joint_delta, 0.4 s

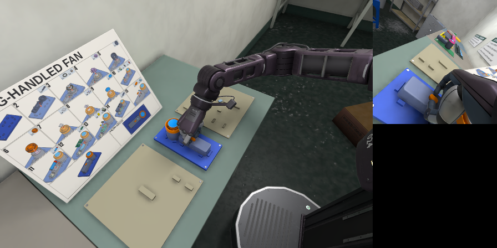R joints 64 28 -68 89 82 -61 -24, 514 22 36, 1 5 -100, 24 97 5, 7, tips 16 25 90, 15 52 91, 5 38 55, -8 35 49, -18 34 45. Torso joints 599. Base. Camera 380 333 561, 27 -55 -79, -91 -42 -2

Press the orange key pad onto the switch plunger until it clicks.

R522495498499502472515494t499504500i500497500m500499507r500499507l500499506 B500500500
